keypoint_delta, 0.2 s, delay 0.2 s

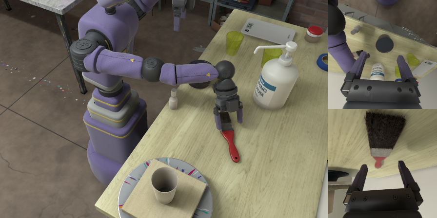R 219 753 563, 17 86 -48, 94 1 35, 68. L 54 525 806, -1 100 0, 29 0 96, 68. Camera 801, 0 77 64, 100 0 0

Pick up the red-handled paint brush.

R498527499500500501500500501 L500500499500500501500500501
